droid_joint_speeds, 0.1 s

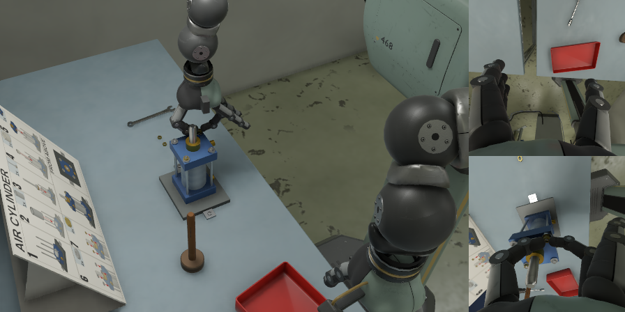R joints 118 36 -125 114 -65 14 -6, 489 -194 157, 0 0 -100, -99 17 0, 5, tips 0 -12 129, 23 98 133, 0 11 131, -23 102 130. L joints -33 139 32 90 -77 39 -148, 536 401 340, 0 0 -100, 0 -100 0, 126, tips 0 76 145, 23 -74 147, 0 -74 147, -23 -74 147. Torso joints 815. Base. Camera 866 606 996, -35 -60 -72, -88 47 4

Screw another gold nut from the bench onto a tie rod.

[-0.03, 0.01, 0.05, 0.00, -0.04, -0.01, 0.33, 1.00, 0.000, 0.000, 0.000, 0.000, 0.000, 0.000, 0.000, -0.014, -0.004, 0.000, -0.011, 0.011, 0.00, 0.00, 0.00, 0.00, 0.00, 0.00, 0.00, 0.00, 0.000, 0.000, 0.000, 0.000, 0.000, 0.000, 0.000, 0.000, 0.000, 0.000, 0.000, 0.000, 0.000, 0.000, 0.000, 0.00]
